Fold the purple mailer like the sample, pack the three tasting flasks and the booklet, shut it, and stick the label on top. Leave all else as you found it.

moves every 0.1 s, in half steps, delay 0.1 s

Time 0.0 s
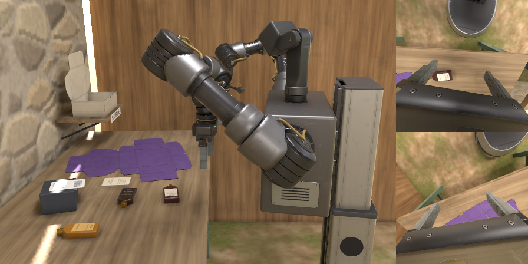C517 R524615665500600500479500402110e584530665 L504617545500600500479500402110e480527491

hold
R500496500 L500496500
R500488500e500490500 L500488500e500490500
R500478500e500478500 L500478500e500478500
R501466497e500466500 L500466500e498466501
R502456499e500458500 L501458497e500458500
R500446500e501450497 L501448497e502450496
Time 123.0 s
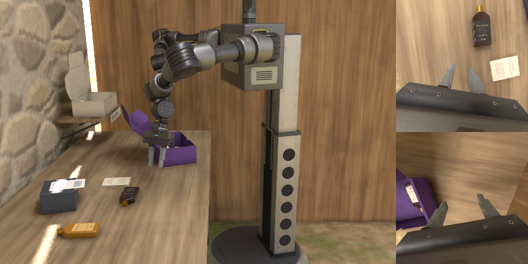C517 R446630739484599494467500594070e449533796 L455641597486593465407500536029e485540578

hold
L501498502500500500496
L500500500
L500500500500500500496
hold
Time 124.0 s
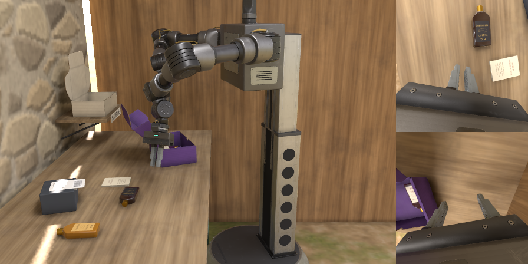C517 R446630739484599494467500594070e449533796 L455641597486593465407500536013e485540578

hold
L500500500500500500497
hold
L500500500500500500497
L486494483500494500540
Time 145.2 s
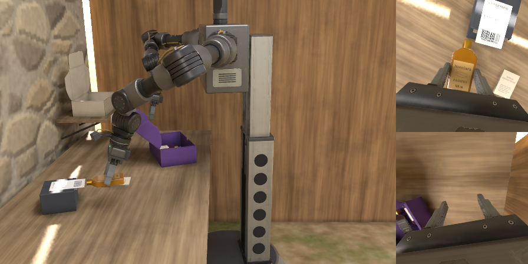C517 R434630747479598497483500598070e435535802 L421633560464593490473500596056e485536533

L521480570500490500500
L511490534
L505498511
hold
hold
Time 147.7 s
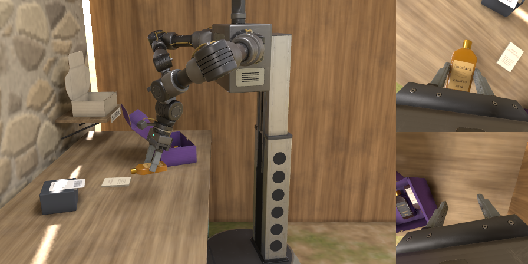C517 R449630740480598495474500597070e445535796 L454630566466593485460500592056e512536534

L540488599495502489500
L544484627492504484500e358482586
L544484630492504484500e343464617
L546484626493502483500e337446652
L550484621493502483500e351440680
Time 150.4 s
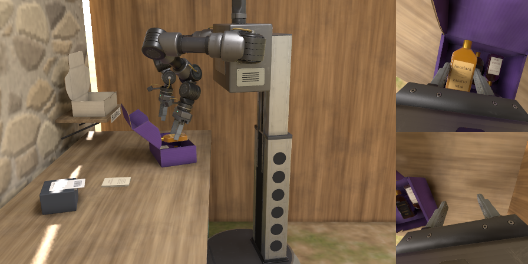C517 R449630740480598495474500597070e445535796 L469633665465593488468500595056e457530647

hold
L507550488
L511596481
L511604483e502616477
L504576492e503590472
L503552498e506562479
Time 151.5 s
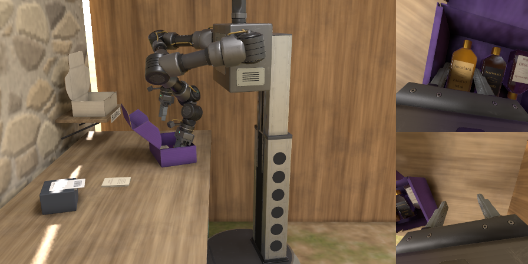C517 R449630741480598495474500597070e445535796 L471657662465593488468500595056e458554642

hold
hold
hold
hold
L500460500
L500418500
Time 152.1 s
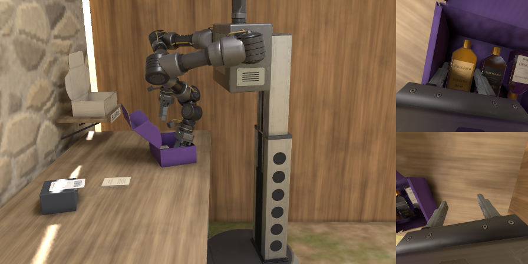C517 R449630740480598495474500597070e445535796 L471654663465593488468500595060e457552642

L500394500
L499394498500500500504e493390514
L485390488499502498500e496378491
L468380478501506497507e499356455
L461378473501506494500e505358425
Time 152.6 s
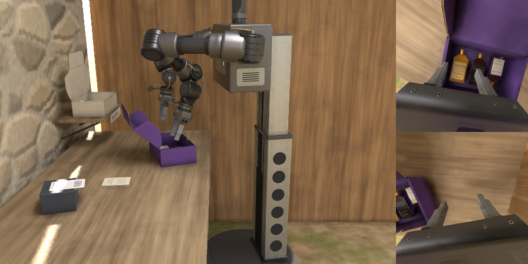C517 R449630741480598495474500597070e445535796 L467623660465593489470500595067e455523640

L459376472501506494504e516360410
L459376472501506494500e534356407
L459376472499508496503e546364407
L458380473499508496500e550388399
L452388465501506494504e552416388
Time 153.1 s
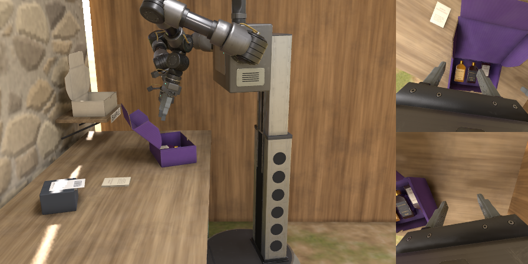C517 R449630741480598495474500597070e445535796 L456592653468595491476501597078e464489617

L436414444502506496500
L423440424502506496503
L411466410499508496500
L409482407499508496504
L409492407501508497500e520524419
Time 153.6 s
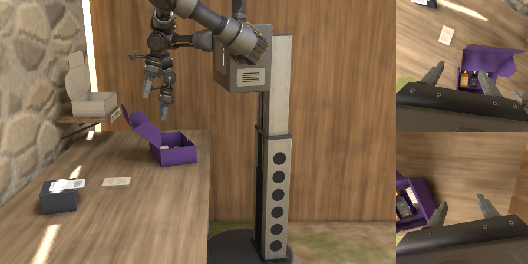C517 R449630740480598495474500597070e445535796 L436580632472596494482501598085e474485588

L414504408501506497504e516528434
L429542423501506497500e498546453
L447584439499508496503e479568468
L462616453499508496500e470582477
L471624464501508497503
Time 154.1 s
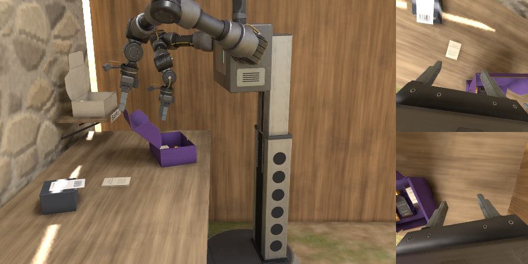C517 R449630740479598495474500597070e445535796 L422593616476597497488500599092e472498576

L477630470501506497500e473608477
L480630470501506497504
L480630470501508497500
L480626470501508497500e487610492
L483602478e492590496
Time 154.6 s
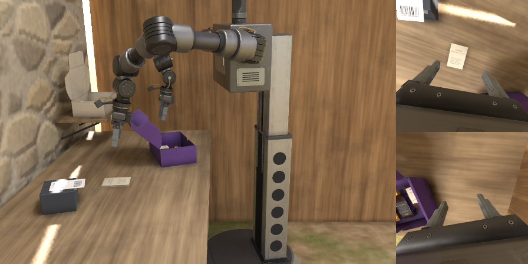C517 R449630740480598495474500597070e445535796 L415629607480598499494500600099e467524572

L490572485500502500500
L494536494
L500512500500502500500
hold
hold
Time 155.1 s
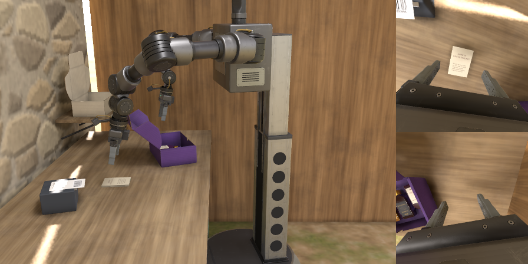C517 R449630740480598495474500597070e445535796 L414635605480598499495500600099e467532572

hold
hold
hold
L501498504
hold
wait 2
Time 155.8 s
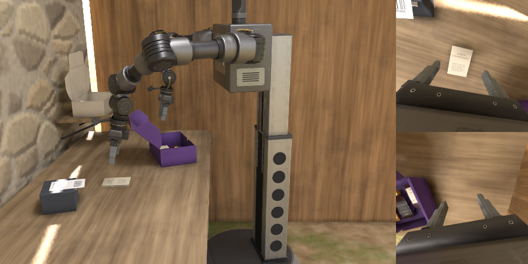C517 R449630740480598495474500597070e445535796 L414635606480598499495500600099e466532573

L503536498500500500497
L508572497
L508592497
L502586499501500502497e503574508
L502572499e504566507
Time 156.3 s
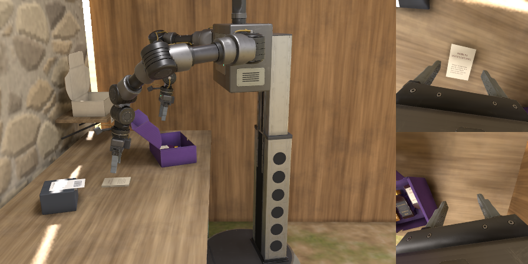C517 R449630740480598495474500597070e445535796 L415651606480598499495500600092e466544575

L502550499e505546504
L500530500
L500520500
L500512500
L500508500
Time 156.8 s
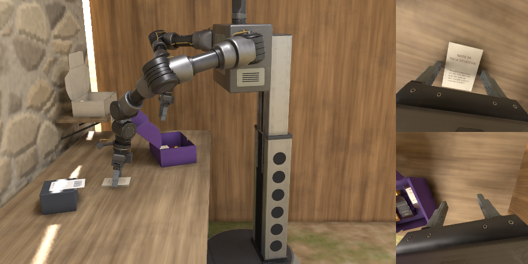C517 R449630740480598495474500597070e445535796 L415659605479598499495500600092e467552576

hold
hold
L500502500500500500497
hold
hold
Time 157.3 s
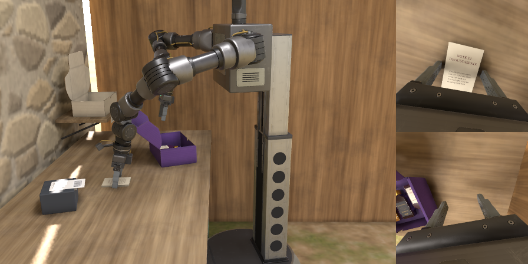C517 R449630740480598495474500597070e445535796 L415660606479598499495500600090e466552576

L500500500500500500497
hold
L500500500500500500497
hold
L500500500500500500497
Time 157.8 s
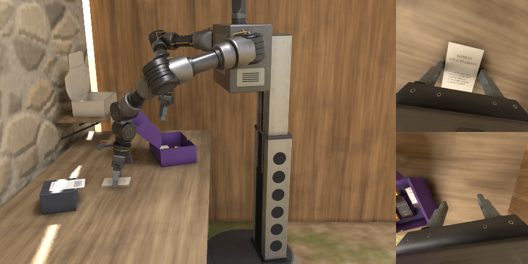C517 R449630740480598495474500597070e445535796 L415660605479598499495500600084e466552576

hold
L500500500500500500497
hold
L500500500500500500497
hold
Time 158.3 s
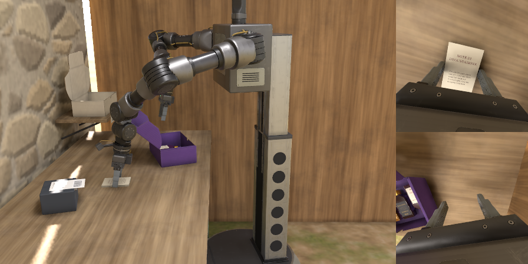C517 R449630740480598495474500597070e445535796 L415660605479598499495500600075e466552576

L500500500500500500497
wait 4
L520458508500498500500
L542422520499496498500
L573420533498494494500
L602446545496494491500e501458490
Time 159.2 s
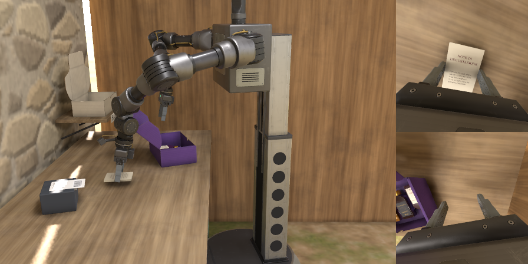C517 R449630740480598495474500597070e445535796 L421650608480598498493500600075e468544572

L617462552496492491500
L619466555496492491500
L618470554497492488500
L618468554497492488500e478484539
L618468554497490488500e473486554
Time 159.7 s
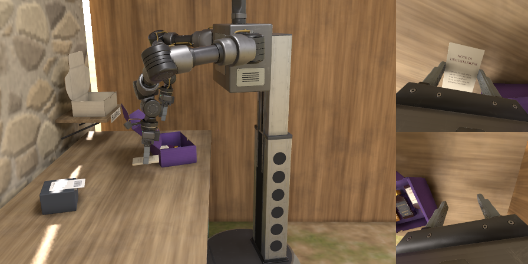C517 R449630740480598495474500597070e445535796 L449641621489599494487504599075e465539575

L620468554495490489500e467488566
L617468559496492491500e461482586
L607472566497492492500e455466617
L568480587498490497500e459472640
L523490610501490504500e467488645
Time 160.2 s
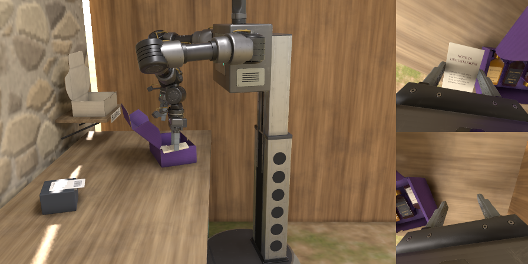C517 R449630740480598495474500597070e445535796 L477633636496600491480508598075e455534600

L483498625502490511500e480494643
L458502624503490515500e493480637
L449506621504492517500e503482626
L448506617504492517500e509494610
L460506594504494514500e510506580
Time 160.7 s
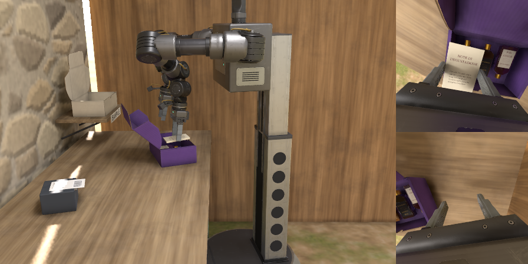C517 R449630740480598495474500597070e445535796 L470634667486599492471503596075e454531633

L471502568504496509500
L485502532
L495500511
L500500500501500502500
hold
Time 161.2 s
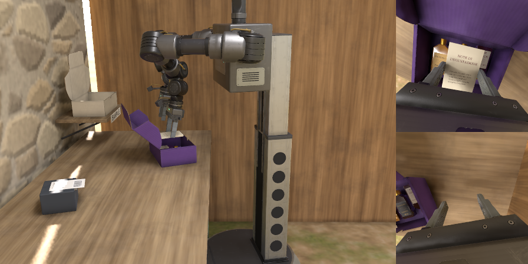C517 R449630740480598495474500597070e445535796 L464634679481598493468500595075e455532640

hold
L499540498
L498578497e501576494
L499582496e504592488
L501562497e505570489
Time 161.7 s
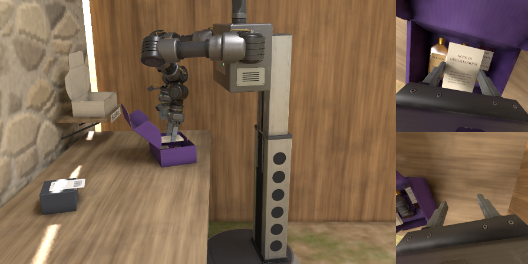C517 R449630741480598495474500597070e445535796 L464646679480598493468500595075e455544639

L501540497
L502528499
L501516502
L501512502500500500512
hold
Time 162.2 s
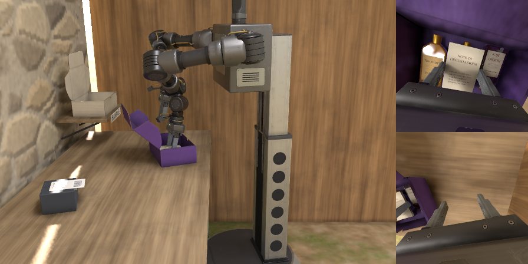C517 R449630741480598495474500597070e445535796 L464653679480598493468500595075e456551638

hold
hold
hold
hold
R467476472503480501497 L499466498
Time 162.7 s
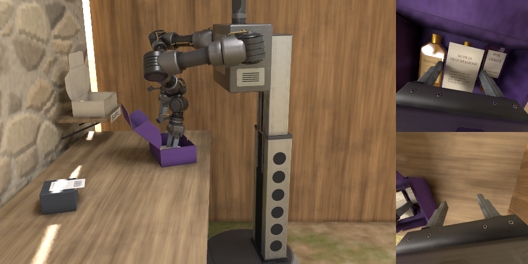C517 R449630740480598495474500596070e445535796 L464653679480598493468500595087e456551638

R432454442507458500496 L499432498
R413438424510448501500 L499414498
R413438424510448501497e476444439 L502420492502500499495
R414438425508448502500e480446438 L506446455507500493500
R415440427508448502500e482454437 L513472415514500486491
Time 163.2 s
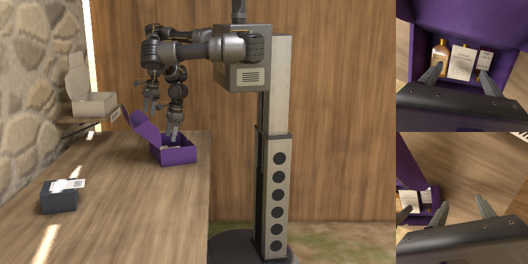C517 R430616724482598494438493578063e440523783 L465635676481598495468498595082e454537633

R414442425508446502500e485458431 L514490387518500481500
R412440422510446501496 L515490382521500481495
R414440425510448501500 L516492383521500481500
R416440429508448502497 L515490386521498481495
R419442429508448502500 L506492390520498479500e579500317
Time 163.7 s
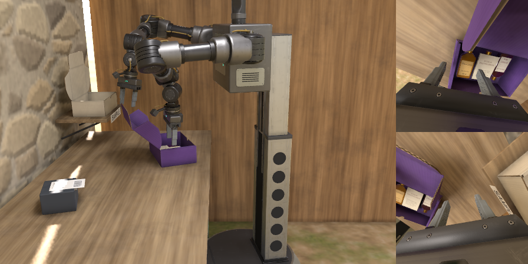C517 R408602705484599494410488541056e437512763 L468633647497599513467487593067e460537584

R422446427508446502500 L493496392522500478495e591498341
R445462414509442503500 L470506395521500481500e589500371
R475486401509440503495 L456514402521500481500
R515516396509442503500 L457514425516500484500
R540534401508446502500 L467508450512500489500
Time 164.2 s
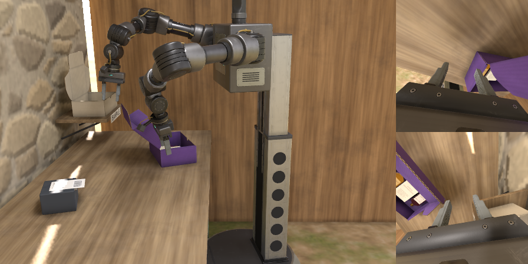C517 R398595682486599495401486491051e438508736 L462634622513594531463476590062e480538555

R544536422507458500500 L482504476
R532524447506472501500 L493500493
R518512473501484502500
hold
hold
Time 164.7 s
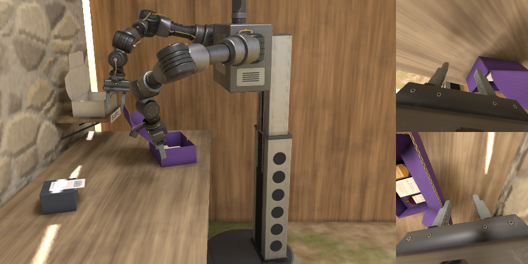C517 R405600669487599495406486468051e440510725 L459635619515593533463475589062e481538554

hold
R500500500
R518500505502502496500
R549498515503502491500
R574496525506500484500
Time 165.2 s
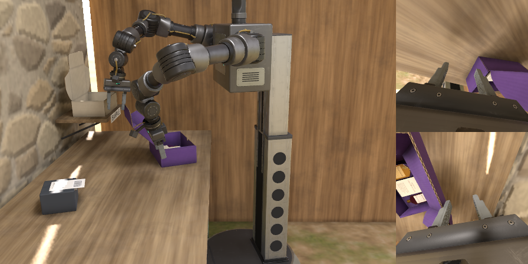C517 R409600671489599496406489469051e440510726 L459635619515593533463475589062e481538554

R584496528507500481500
R590500531507500481500 L495508518
R596500532 L487524545499500498500
R600504534e496488541 L479530572
R605514538 L472524591
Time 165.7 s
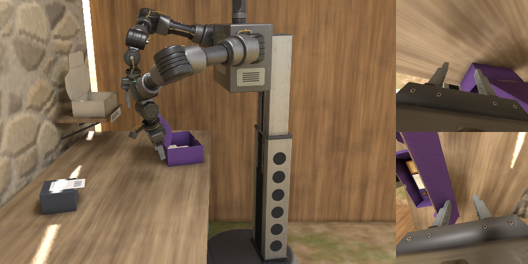C517 R435600679500600500405500468050e439507735 L456639629516593532463475589062e476542560

R609528540502500499497 L469516600
R606540540 L469514600e449520582
R593546531 L469514600e451516588
R569548524 L467514599e458516588
R551548519499500503503 L466516600e461518593
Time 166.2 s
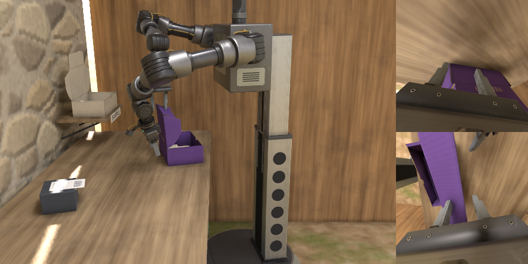C517 R457609687500600501405500469047e437512737 L448643654516593532463475589062e463547582

R539542515496500508500 L466516600
R529536512495500511505 L476512583
R520530508497500509500 L492504556
R518530505498500508500 L502500528
R517530503498498511500
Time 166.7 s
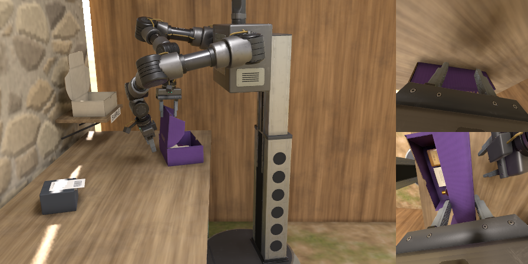C517 R463616689493600498405493469053e436518734 L444645669516593532463476590062e457550598

R517534503497498514500 L500500500
R518536505495500518500
R516538506495500518504
R518540505495500518500e514530435
R513532506496500515500e516516441
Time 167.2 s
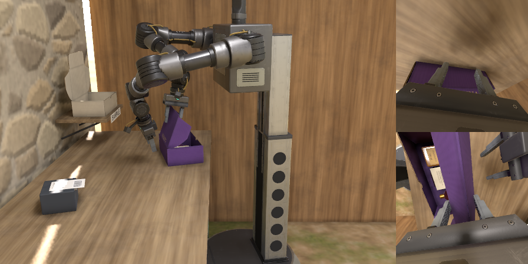C517 R468625691477597492408476470059e438525722 L444645670516593532463475589062e457550598

R508520502e509506467
R503508501
hold
hold
hold
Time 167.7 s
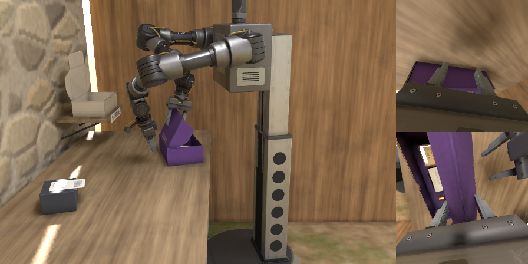C517 R468627691475596492408473470058e440526717 L444645669516593532463475589062e457550598

hold
R504506499499508503500 L514500507500504500500
R510512501498516508500 L528500513500508500500
R514514500498512508500 L537498516501512502500
R517516501499506506503 L536498514501512502500
R518516502500502500500 L529498512
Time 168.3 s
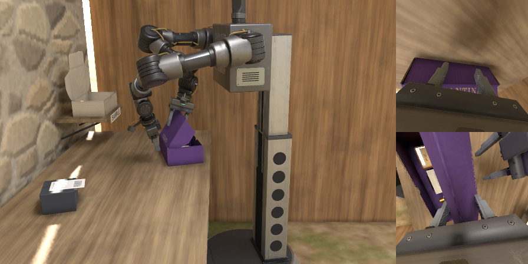C517 R471629691469595492408468478062e444528707 L450645672517593532469475592062e457551599

R517516503502500496504 L519500507
R518518505503500491500 L509500503
R517518503504500488504
R518516505504500485500 L503500501
R518514505503500483503
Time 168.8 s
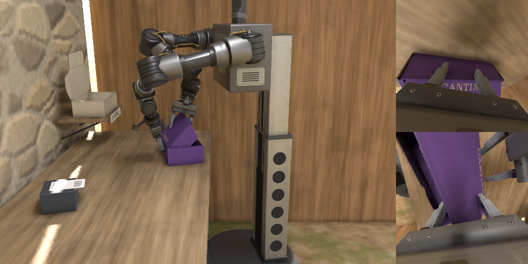C517 R474632692473596494407472477073e444532707 L453645673518593531470475592062e457551599

R518514505503500483500
R514514503503500486500
R514512503502500489500
R511512502503500491500
hold
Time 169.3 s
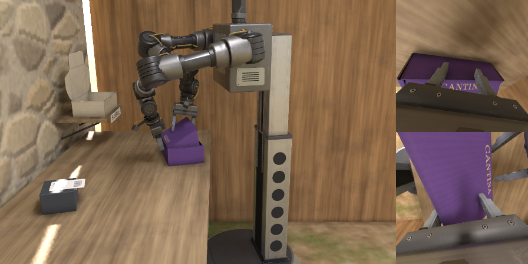C517 R478635693482598496405482476077e441535713 L453645673518593531470475592062e457551599

hold
R503504501
hold
hold
hold
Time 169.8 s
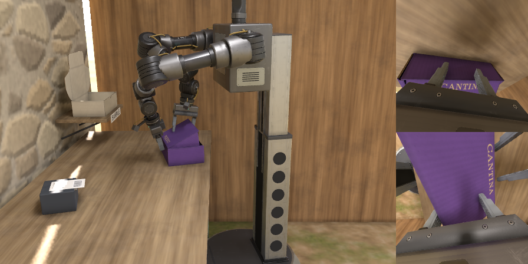C517 R478635693483598496404482476077e441535713 L453645673518593531470475592062e457551599

R506506501501502497505 L506500501
R511510502501502494523 L508500502499502498500
R518512505503500493500
R521510506503500493526 L503500501
R518508505503500493500
R515508504
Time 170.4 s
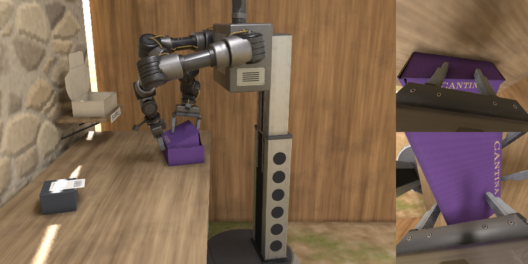C517 R481636694486599497404485477110e441538713 L454645673519593531471475592062e457551600

R511512502
R508516502500500500500
R507522500498500504500
R504524499497500507500
R504524499499500506500
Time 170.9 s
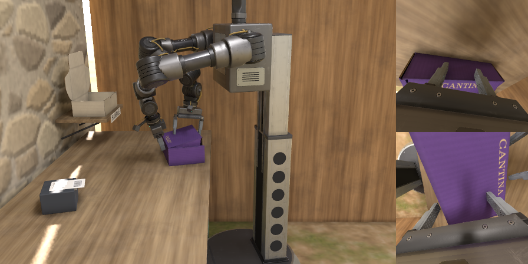C517 R483640694484599496404484477110e443543710 L454645673519593531471475592062e457551600

R502520499501500504500
R502520499499500503500
R500520500499500503500
hold
R500512500
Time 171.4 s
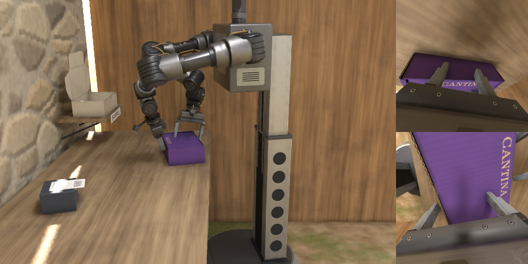C517 R483644694479598495405478477110e446546705 L455645673518593531471475592062e457551600

hold
hold
hold
hold
L496500498
hold
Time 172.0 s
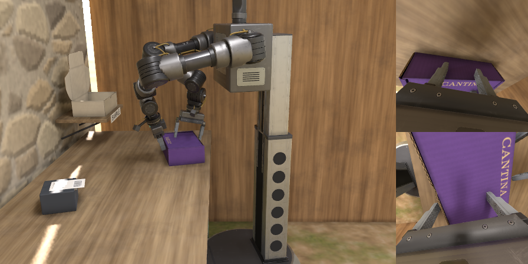C517 R483644694478597495405477477110e446546705 L455645673518593531471475592062e457551600

hold
hold
R500484500e494476509 L472480468503486508496
R500458500 L445462433504470517492
R501436497 L434464398507456524500
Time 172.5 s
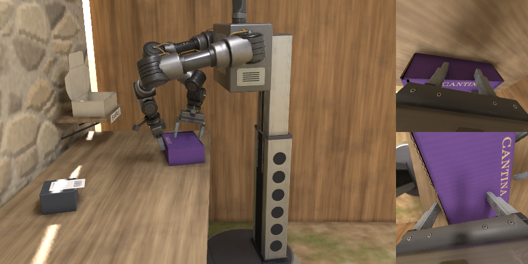C517 R483642694479598495405478477110e446542704 L451642670513594532466474590058e459549591

R500434500502500496468 L441480383508450530497e558492365
R489454512509502492500 L444490376510446532500e571502368
R475478527516504484460 L443490379508446530496
R462492537521504481460 L439492380508446530500
R462494537520504479460 L438490378508446530496
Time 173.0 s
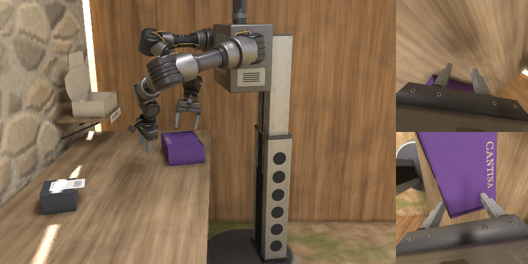C517 R479630698488599505403490478063e440530716 L434637637469588535438453563047e477549560

R472494526516502484469 L443490375507446532500
R484494516512502489500 L445488371507444532496e581518431
R493496507 L446488373508446533500e574518445
L445488371510446532497
R499502503499500498500 L445488371508444530500
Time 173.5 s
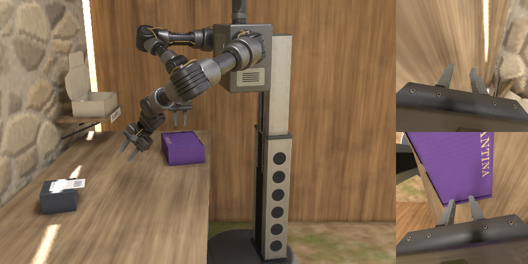C517 R474629702497599514402500479032e437527725 L420635604434573517432432526036e497554543

L445486371507444532496
R500500500500500500500 L446488370507446532500e535528488
L450488372507448532500e524528496
R500500500 L461490396506456527500e511524502
L474492429503468519500e501516504
